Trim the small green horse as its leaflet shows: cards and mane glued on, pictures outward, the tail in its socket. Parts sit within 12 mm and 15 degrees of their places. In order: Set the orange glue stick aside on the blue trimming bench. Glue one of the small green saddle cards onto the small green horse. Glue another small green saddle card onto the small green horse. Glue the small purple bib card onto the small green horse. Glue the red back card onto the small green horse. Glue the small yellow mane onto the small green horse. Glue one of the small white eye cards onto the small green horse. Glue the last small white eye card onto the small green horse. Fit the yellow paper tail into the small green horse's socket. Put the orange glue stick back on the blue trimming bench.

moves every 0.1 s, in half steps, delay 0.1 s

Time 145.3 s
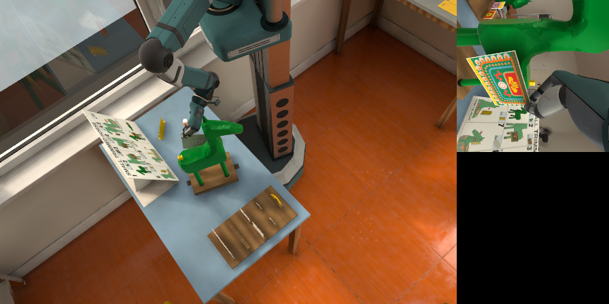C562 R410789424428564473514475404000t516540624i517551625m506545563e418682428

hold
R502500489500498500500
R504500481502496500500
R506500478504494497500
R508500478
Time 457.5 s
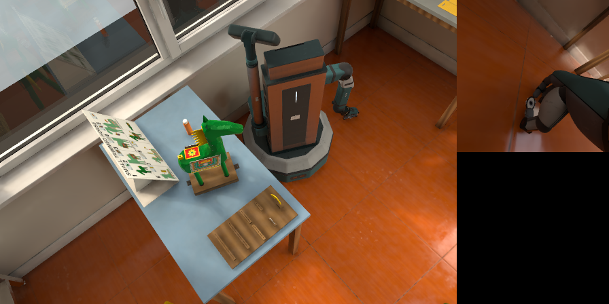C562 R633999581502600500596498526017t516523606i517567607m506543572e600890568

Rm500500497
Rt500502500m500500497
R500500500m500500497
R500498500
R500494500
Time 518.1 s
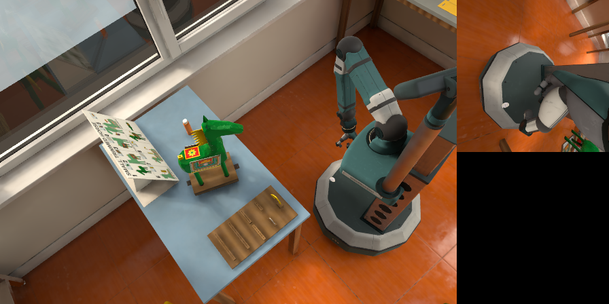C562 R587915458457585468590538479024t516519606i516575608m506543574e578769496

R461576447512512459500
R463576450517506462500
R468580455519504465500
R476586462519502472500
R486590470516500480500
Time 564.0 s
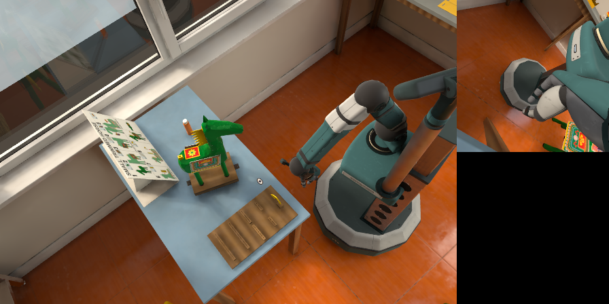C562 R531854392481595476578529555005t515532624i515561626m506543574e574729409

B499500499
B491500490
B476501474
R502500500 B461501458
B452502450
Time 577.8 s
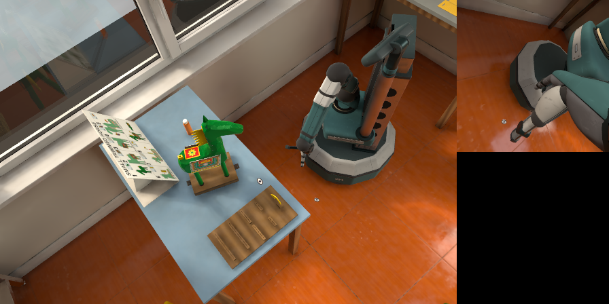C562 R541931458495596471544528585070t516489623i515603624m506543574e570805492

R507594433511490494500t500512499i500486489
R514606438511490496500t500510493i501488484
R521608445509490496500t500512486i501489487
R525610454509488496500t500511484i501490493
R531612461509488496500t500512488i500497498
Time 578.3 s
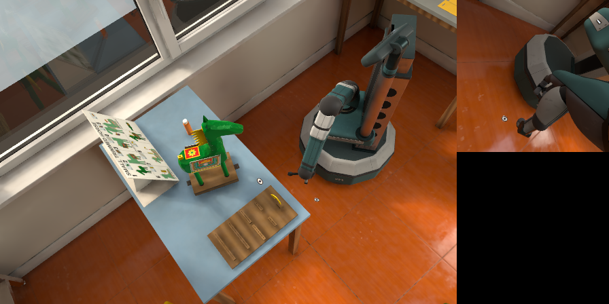C562 R544957441503598482537515592037t516508618i516577609m506543574e562828466

R535616470510490498500t500507496
R539616480508490498500t500504499i501496499m500500499
R536616489508490498500t500502499i500497500m501500500
R533616493508492498500t501504499m501500500
R528614498506494499500t501503499m500500501
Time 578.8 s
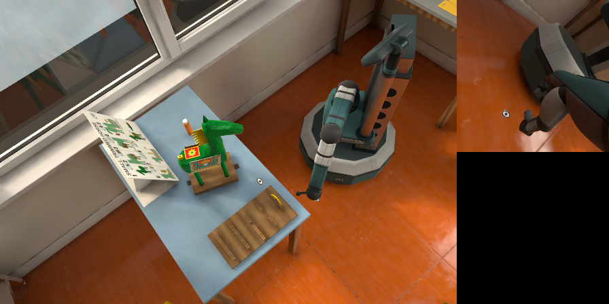C562 R554989434508599493528505596022t516520607i517571607m506543574e564858450

R523608501502496500500t501505498i501494498m499500498
R513592503500496500500t500501499i500500501m499500500
R509572504500498500500t500503499i500497499m500500499
R505552505t500499501i500503501m500500501
R503536504
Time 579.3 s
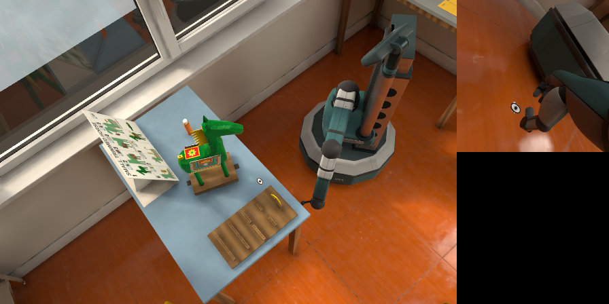C562 R560999434509600498524500597017t517524606i517568607m506543573e567885446

R500520502
hold
hold
hold
R500514500
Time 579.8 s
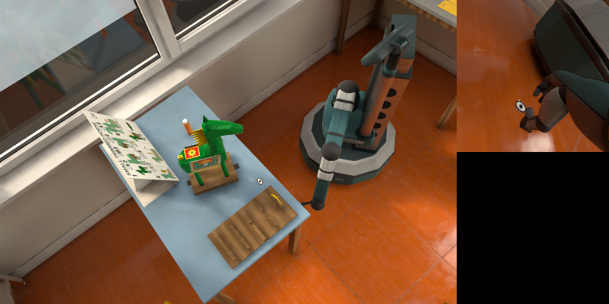C562 R560999434508600497524501597018t517524606i517570607m506543574e568890447

R502530500
R502534498
R502530498
R500524500
R500518500
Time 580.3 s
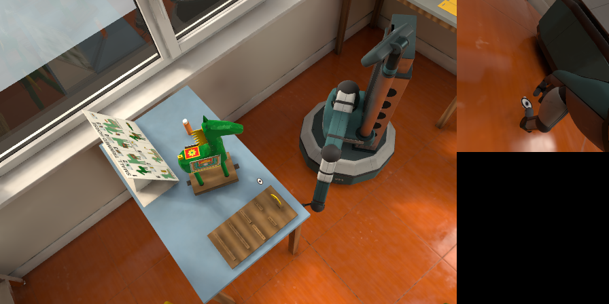C562 R561999434508600498524500597018t517524606i517570607m506543574e568897448

R500510500
hold
Ri499500501
hold
Ri499501501
hold
hold
R500502500
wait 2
Ri499502501
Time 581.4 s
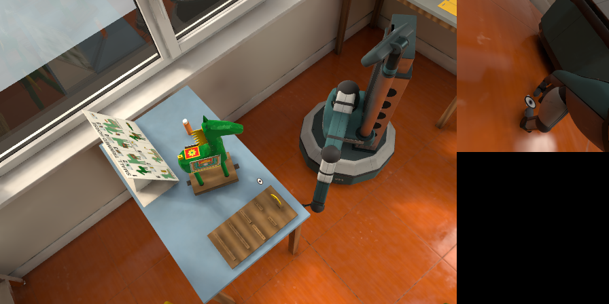C562 R561999434508600497524501597018t517524606i517570607m506543574e569900448

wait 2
Rt500505500i500496501
hold
Ri501495500
Ri501495500
Ri501495500
Rt500497500i500495500
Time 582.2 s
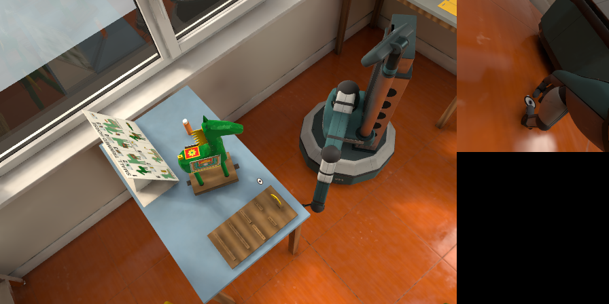C562 R561999434508600498524500597011t517528607i518566607m506543574e569900448

Rt500496500i500495501
Ri500496501
Ri500495501
R500504498i501495500
Ri501495500
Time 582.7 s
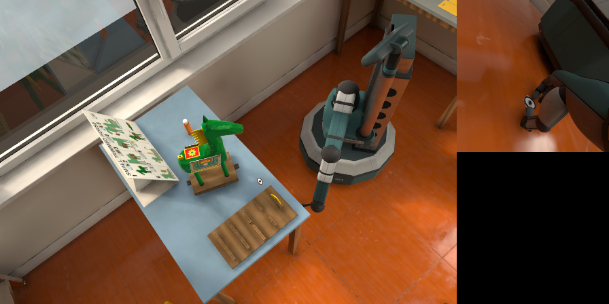C562 R561999434508600498524500597012t517525607i518561608m506543574e569900448

Ri500495500
Ri500495500
Ri500495500
Ri501495500
Ri501495500
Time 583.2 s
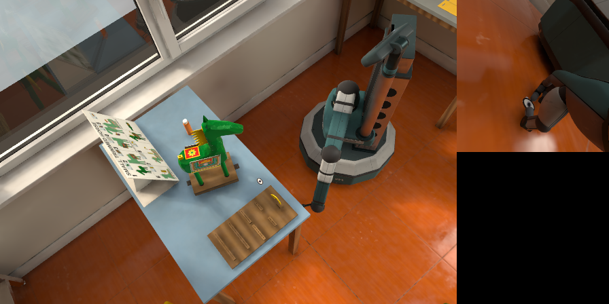C562 R561999434508600498524500597009t517525606i519555608m506543574e569900448

Rt500502499i500499499
Rt500505499i500498498m500500497
hold
Rm500500497
Rt501502500i501497500m500500497
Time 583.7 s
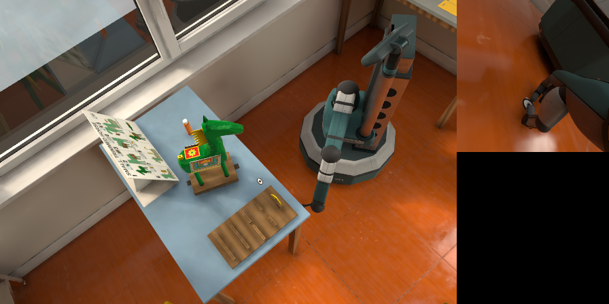C562 R561999434508600498524500597004t517529605i519553607m506543572e569900448

Rm500500497
Ri500497500m500500497
R500500500i499500500
R500496500t500497502i499508501m500500502
R500494500t499495501i498515501m500500502
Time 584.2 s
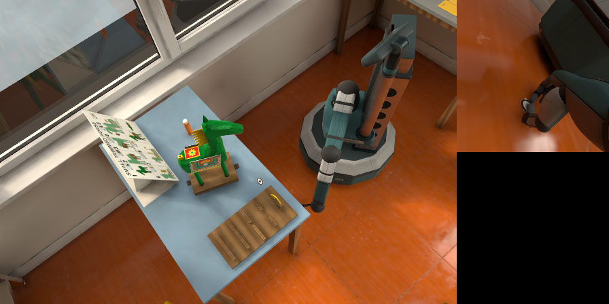C562 R561999434508600497524501597001t518531605i519551606m506543568e569900448

R498492498t499493502i498515501m500500502
R497496496502498498500t499495500i498513500m500500502
R498498492504498497500i499507500m500500505
R498500490504500499500m500500504
R496500491504500499500
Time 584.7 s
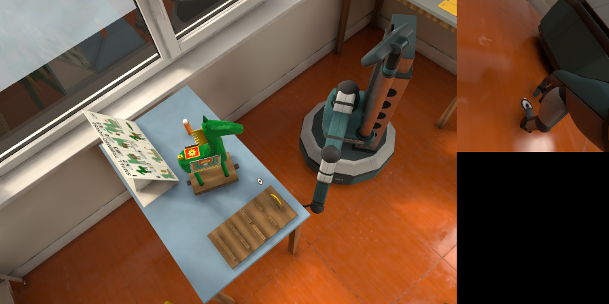C562 R560999433509600499523499597018t517523607i517570607m506543573e569900448

R496500493504500499500
hold
hold
hold
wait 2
R498504498
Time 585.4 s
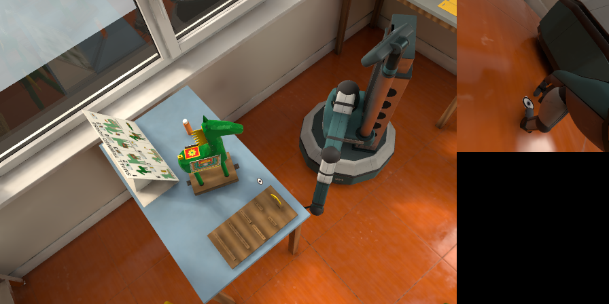C562 R560999432510599501523497597019t516523607i517570607m506543574e569903449

R498506498502500500500
R498506498
R500506500
hold
hold
hold
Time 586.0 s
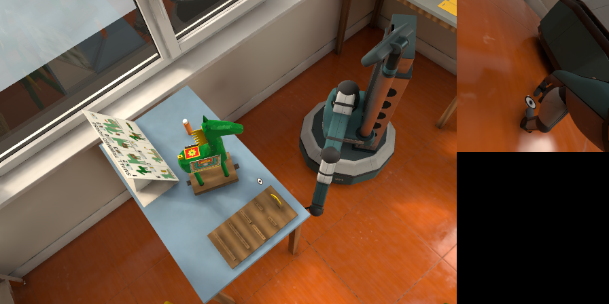C562 R560999432510599502523496597018t516524606i517570607m506543574e569906450

Rt501505500i500495500
hold
Ri501495500
Ri501495500
hold
Rt500497500i500495500
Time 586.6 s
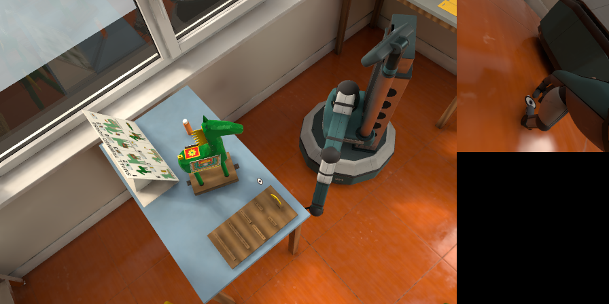C562 R560999432510599502523496597011t517528606i518565607m506543574e569906450

Ri500495500
hold
Rt500498501i501496501
Ri501496501
Ri500496501
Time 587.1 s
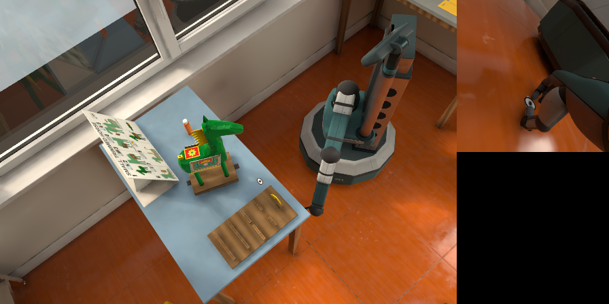C562 R560999432510599502523496597010t517526606i519559608m506543574e569906450

Ri500499500
Rt500502500i500498499m500500499
Rt500504499i500498498m500500497
hold
Ri501496498m500500497
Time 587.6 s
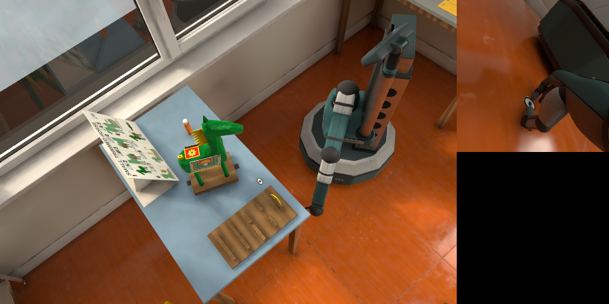C562 R560999432510599502523496597010t517526606i518559608m506543572e569906450

Rm500500497
Rm500500497
hold
R500502502m500500497
R500498502
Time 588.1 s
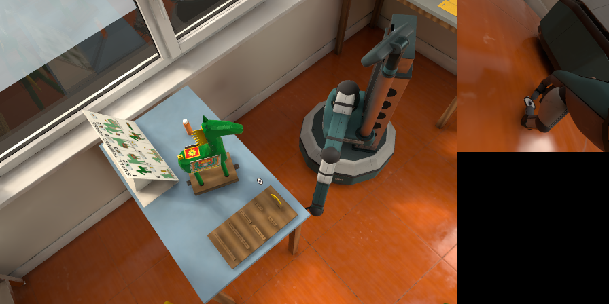C562 R560999432510599502523496597009t517527606i519559608m506543568e569906450

R498494502
R498488500m500501498
R500484500
R500482500
R500482500
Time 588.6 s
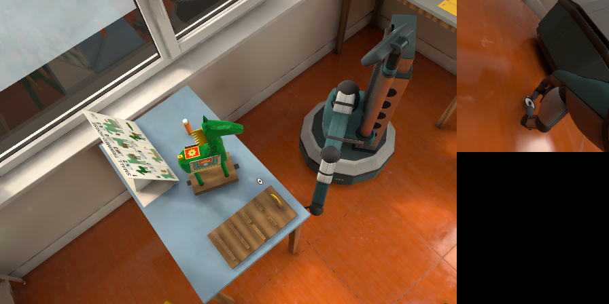C562 R560999432510599502523496597010t517527607i519559608m506544565e569903449

R500482502
R500480500
R500480500
R500476500
R500472500
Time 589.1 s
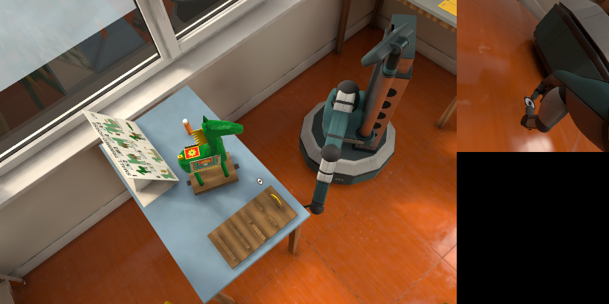C562 R560999432510599502523496597010t517527607i519559608m506545565e568896448

R500476500
R500488500
hold
hold
hold
R500496500
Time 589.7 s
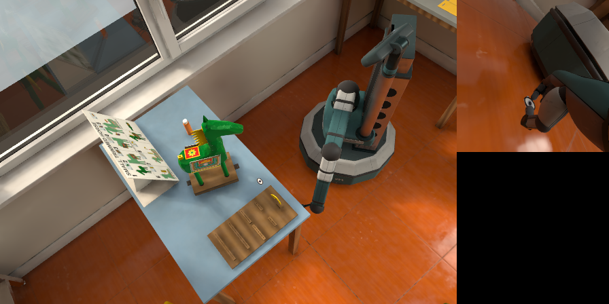C562 R560999432510599502523496597010t517527607i519559608m506545565e568891447

R500490500e500490500
R500484500e498482502
R500476500e500476500
R500470500e500470500
R500464500e500464500
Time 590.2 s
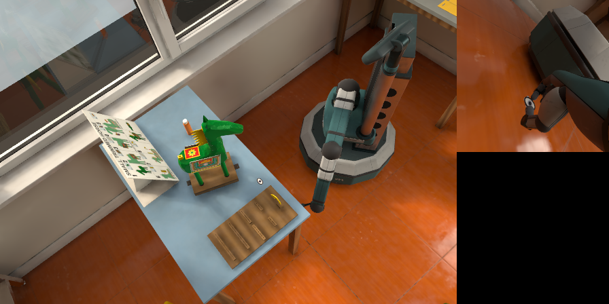C562 R560999432510599502523496597010t517527607i519559608m506545565e568888447

R500458500e500458500
R500452500e500452500
R498450500e500450500
R498452500e500452500
R500454500e500454500
